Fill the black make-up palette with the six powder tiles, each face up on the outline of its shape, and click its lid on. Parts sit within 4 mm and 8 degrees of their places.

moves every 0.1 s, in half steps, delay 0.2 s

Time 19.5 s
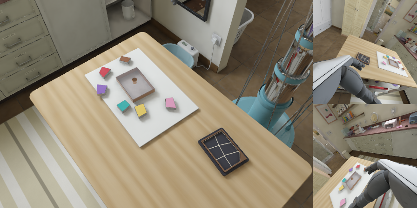C555 R529638461480547414415535539096t515488623i521606624m504606625e614583534 L626645378442549565554464576096t515512623i521394624m504394625e735588378

hold
B503496506
B511486520
B520475537
B528465551
B533460558
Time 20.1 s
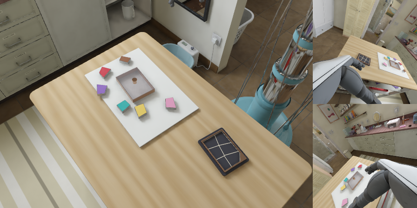C555 R525638456483547413413535536096t515488623i521606624m504606625e608583533 L626645377439549563551464578096t515512623i521394624m504394625e734588380

B533461558
B528466551
B520475537
B511488519
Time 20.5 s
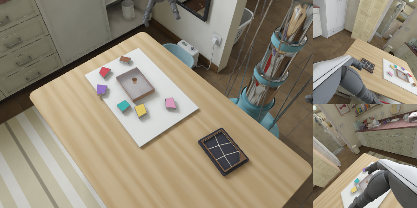C555 R500639427500547412408535519096t515488623i521606624m504606625e567583517 L614645369428549550535463586096t515512623i521394624m504394625e721588394

hold
hold
hold
hold
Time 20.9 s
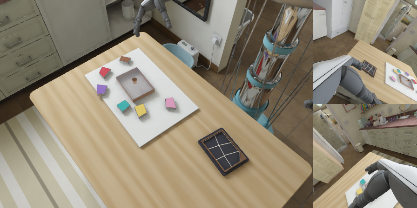C555 R497639421504547412408535515096t515488623i521606624m504606625e560583514 L614645367427549547532463587096t515512623i521394624m504394625e718588395

hold
hold
hold
hold
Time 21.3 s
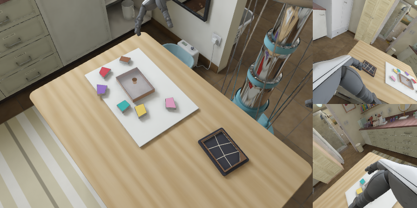C555 R498639421503547412408535516096t515488623i521606624m504606625e561583514 L614645367427549548532464587096t515512623i521394624m504394625e719588395

R500504500 L500504500
R498514499e513520495 L498514499e498518506
R500528500e521540490 L498528499e499536509
R500540500e521552490 L502542501e499546509
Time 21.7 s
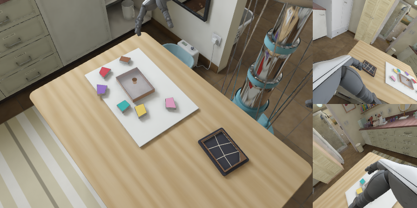C555 R498639421503547412408535515096t515488623i521606624m504606625e561583514 L614646367427549548532464587096t515512623i521394624m504394625e719588395

R500548500e518554488 L502550501e497548508
R500554500e515554488 L500552500e496548507
R499548502e511550491 L498546499e497548505
R500544500e510548492 L500544500e498546506
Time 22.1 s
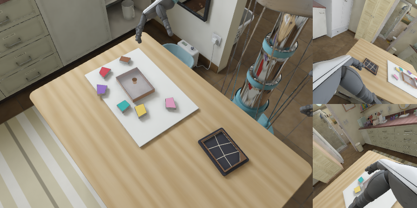C555 R498650421503547412408535515096t515488623i521606624m504606625e565596511 L614656367427549548532464587096t515512623i521394624m504394625e718600397

R500544500e510546492 L500544500e498546506
R500544500e509546494 L500544500e499544504
R500540500e509544494 L500542500e499544504
R500538500e509544494 L500540500e499544504
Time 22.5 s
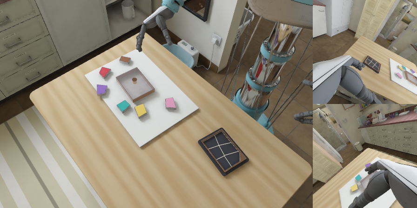C555 R498659421503547412408535515096t515488623i521606624m504606625e567606509 L614666367427549548532464587096t515512623i521394624m504394625e717609398

R500540500e509544494 L500538500e499544504
R500542500e507544493 L500540500e499544504
R500540500e509544494 L500540500e499544504
R500536500e512544493 L500536500e501544506
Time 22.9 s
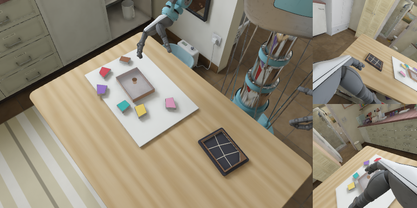C555 R498667421503547412408535515096t515488623i521606624m504606625e569613508 L614673367427549548532464587096t515512623i521394624m504394625e717617399

R500526500e514542493 L500528500e503542507
R500514500e513528492 L500516500e500528507
hold
L500500500
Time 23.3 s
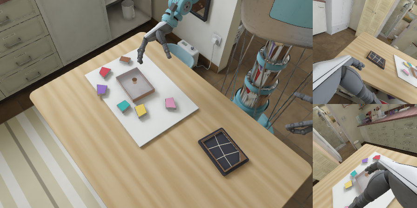C555 R498674421503547412408535516096t515488623i521606624m504606625e571622507 L614680367427549548532463587096t515512623i521394624m504394625e717626400

hold
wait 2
L500500500
R500500500e503506499 Le502506501
Re504512501 Le504512501
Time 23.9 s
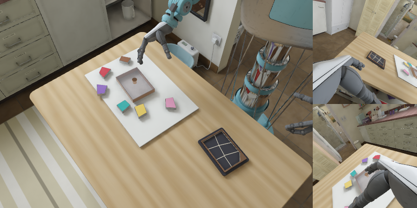C555 R498674421503547412408535515096t515488623i521606624m504606625e572623506 L614680367427549548532464587096t515512623i521394624m504394625e717627401

Re503516502 Le506516502
R500498500e504518505 L500498500e506520502
Re504522505 L500498500e509524501
Re504526505 Le510528499
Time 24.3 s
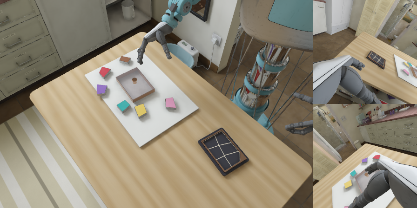C555 R498674421503547412408535516096t515488623i521606624m504606625e572625506 L614680367427549548532464587096t515512623i521394624m504394625e718629401

Re503528507 Le510532499
Re503530507 Le508534498
Re501530506 Le509534497
Re501530506 Le508534496
